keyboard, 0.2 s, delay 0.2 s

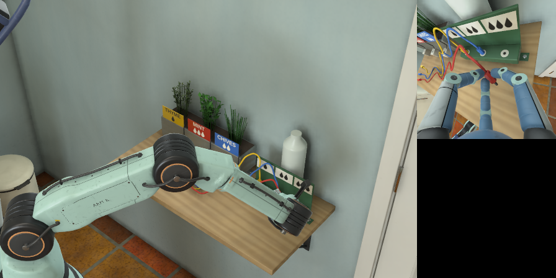R 207 1198 1216, 1 62 78, 39 72 -58, 11, tips 0 -13 146, 14 10 147, -11 3 144. Base. Camera 1290, 0 62 79, 100 0 0

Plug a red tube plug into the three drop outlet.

> d11 f2 w12 i11 e3 l1 x11
